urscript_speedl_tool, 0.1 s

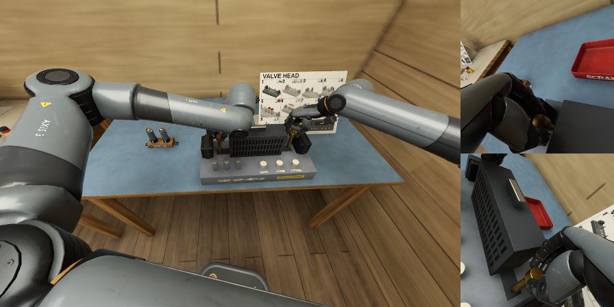R 254 404 465, 0 100 1, -69 0 73, 16, tips 17 34 122, 25 66 124, 6 66 124, -14 43 56. L -44 406 449, 0 100 1, 80 1 -60, 18, tips 16 -29 124, 25 -64 125, 6 -62 124, -13 -42 57. Camera 1357, 0 75 66, 100 0 0

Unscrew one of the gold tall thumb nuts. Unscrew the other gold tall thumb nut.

speedl(in_tool([0.000, 0.000, 0.000, 0.00, 0.00, 0.00]), a=5) # right
rq_move(254) # right
set_thumb([0.000, 0.000, 0.000]) # right
set_index([0.000, 0.000, 0.000]) # right
set_middle([0.000, 0.000, 0.000]) # right
set_ring([0.000, 0.000, 0.000]) # right
speedl(in_tool([0.000, 0.000, 0.000, 0.00, 0.00, 0.00]), a=5) # left
rq_move(249) # left
set_thumb([0.004, 0.012, -0.007]) # left
set_index([0.000, 0.000, 0.000]) # left
set_middle([0.000, 0.000, 0.000]) # left
set_ring([0.000, 0.000, 0.000]) # left
